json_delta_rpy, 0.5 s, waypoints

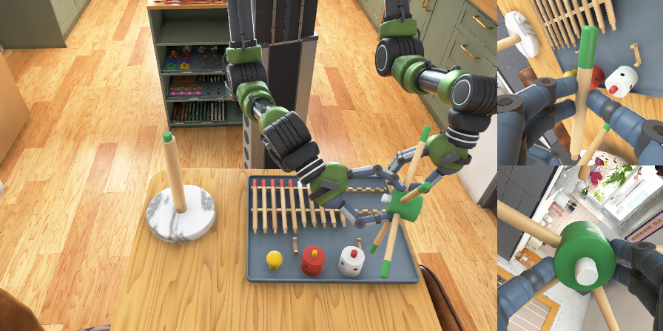R 719 -107 1213, 60 79 -7, -53 46 72, 42, tips 0 -27 144, 12 33 147, -12 31 147. L 627 -16 1151, -19 -69 -70, 61 47 -64, 5, tips 0 13 145, 12 -9 145, -12 -10 145. Base. Camera 1083 -509 1762, -68 23 -69, 31 95 0

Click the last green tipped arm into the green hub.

{"right": {"position": {"x": 0.2, "y": -0.3, "z": 0.0}, "rotation": {"roll": 0.1, "pitch": -0.1, "yaw": 0.0}, "grip": 0.21, "thumb": {"thumb_x": 0.0, "thumb_y": 29.3, "thumb_z": -12.6}, "index": {"index_x": 0.0, "index_y": -25.2, "index_z": -6.8}, "middle": {"middle_x": 0.0, "middle_y": -24.3, "middle_z": -7.1}}, "left": {"position": {"x": 12.5, "y": -9.6, "z": 16.2}, "rotation": {"roll": -5.8, "pitch": -1.2, "yaw": -1.8}, "grip": 0.00, "thumb": {"thumb_x": 0.0, "thumb_y": -28.6, "thumb_z": -15.9}, "index": {"index_x": 0.0, "index_y": 21.6, "index_z": -11.6}, "middle": {"middle_x": 0.0, "middle_y": 21.6, "middle_z": -11.5}}, "base": {"forward": 0.0, "left": 0.1, "turn_left": 0.0}}
